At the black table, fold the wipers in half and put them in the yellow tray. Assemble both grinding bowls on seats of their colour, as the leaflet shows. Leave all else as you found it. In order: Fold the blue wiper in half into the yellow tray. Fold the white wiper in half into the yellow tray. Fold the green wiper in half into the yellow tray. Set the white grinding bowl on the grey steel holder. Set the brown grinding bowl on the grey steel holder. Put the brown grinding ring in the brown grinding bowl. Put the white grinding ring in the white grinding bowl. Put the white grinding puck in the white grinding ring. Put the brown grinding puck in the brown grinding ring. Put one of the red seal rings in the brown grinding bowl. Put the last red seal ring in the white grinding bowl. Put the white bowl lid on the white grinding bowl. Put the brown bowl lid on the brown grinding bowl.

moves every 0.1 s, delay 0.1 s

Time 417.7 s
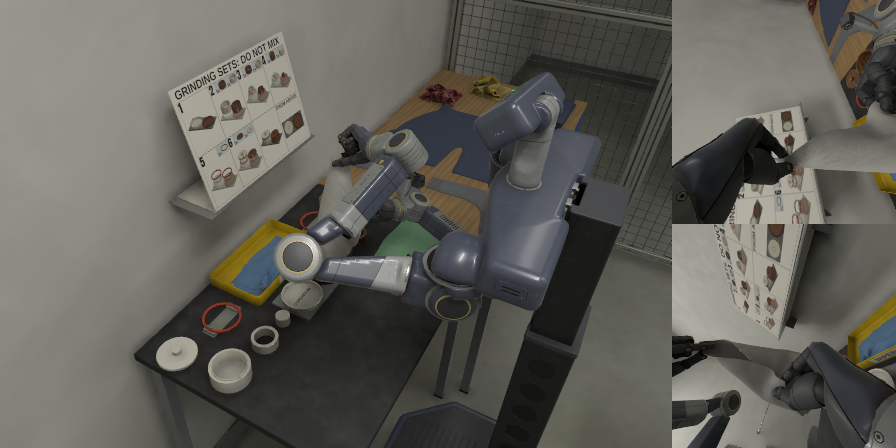C539 R517724539469464412406500533000t514539625i517551626m506545563r490543556l478542551e611768522 L502678526424562520487516402000t513460625i516448626m507455563r490457556l478458551e483682447

R504498506508501497500 L497507496501494492500
R504498507508501498500e512500526 L497508495501494492500
R504498507508501498500e512499527 L497508494501493492500e499503497
R505497507509502498500e511498525 L498509495501493491500e500498492
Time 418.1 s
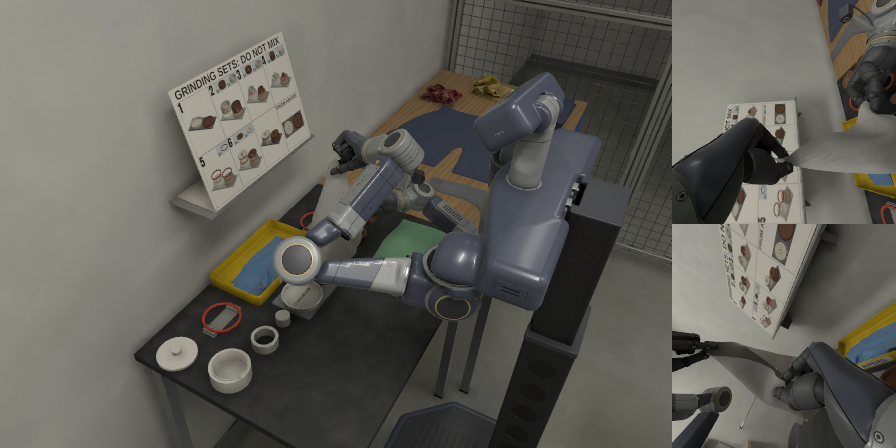C539 R519723542467477409406500534000t514539625i517551626m506545563r490543556l478542551e615768532 L501682524431571514499518402000t514460625i516448626m507455563r490457556l478458551e483685447

R505497507509502498500e509496523 L498509495501493491500e500495488
R504497508510502498500e508495523 L497509494501493491500e499500491
R504497508510502498500e507495523 L497509494502493491500e499507495
R504497507510502498500 L497510495502493491500e498508495
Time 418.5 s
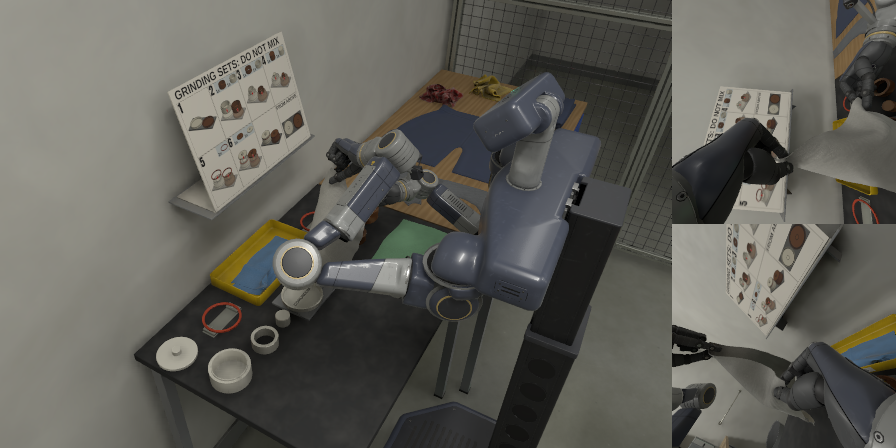C539 R520723545464491407407498537000t514539625i517551626m506545563r490543556l478542551e619767543 L499687522441580508512519403000t514460625i516448626m507455563r490457556l478458551e483684444

R504497508510502499500 L497511495503493492500e499504491
R504497507511502499500 L498511494503493492500e499500486
R503497506511502499500 L498510494503494493500e499504488
R502496505511502499500 L497509494504494493500e499510492
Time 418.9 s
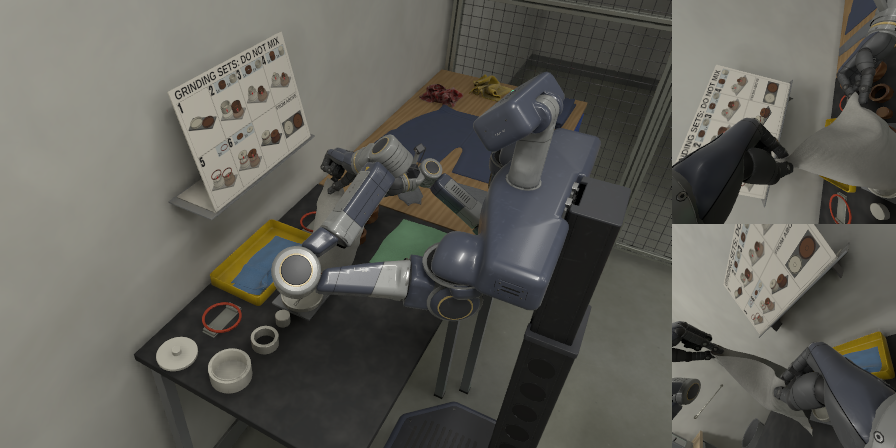C539 R521722549461507408408494539000t514539625i517551626m506545563r490543556l478542551e622764551 L498692520450587506525521405000t514460625i516448626m507455563r490457556l478458551e482685440

R502496504510502499500 L498510495505494493500e499513493
R501497503510503499500 L498510495505495494500
R500498502510503499500 L498510494505495495500
R500497502510502499500 L497510494505494496500
